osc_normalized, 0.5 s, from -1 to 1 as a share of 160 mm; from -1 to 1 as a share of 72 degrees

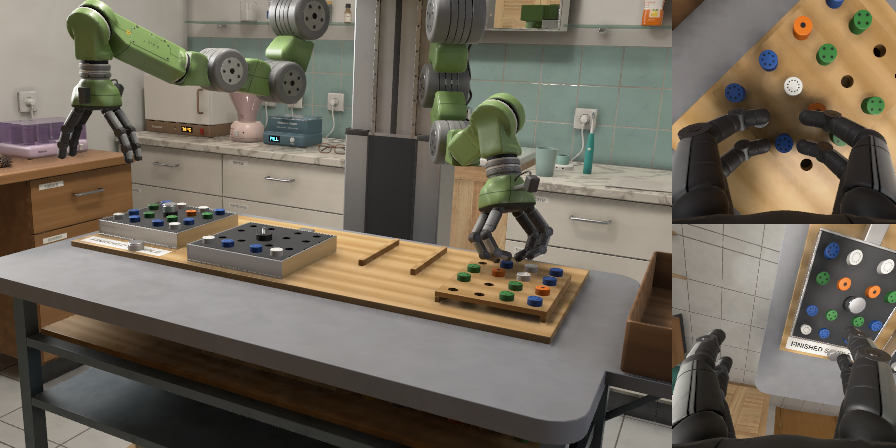R 581 -365 171, 0 0 -100, -26 97 0, 126, tips 18 -74 147, 18 74 147, -18 74 147, -18 -74 147. L 449 455 44, 26 26 -93, 71 -70 0, 28, tips 18 22 130, 18 -22 131, -18 -22 131, -18 22 130. Base. Camera 1613 719 390, -86 -45 -24, -47 88 3

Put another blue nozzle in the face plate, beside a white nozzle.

[0.000, 0.000, 0.000, 0.000, 0.000, 0.000, -1.00, 0.000, 0.000, 0.000, 0.000, 0.000, 0.000, 0.000, 0.000, 0.000, 0.000, 0.000, 0.000, 0.000, -0.009, -0.024, 0.000, 0.000, 0.000, 0.59, 0.000, -0.015, 0.000, 0.000, 0.016, 0.000, 0.000, 0.015, -0.002, 0.000, -0.016, 0.000, 0.000, 0.000, 0.000]
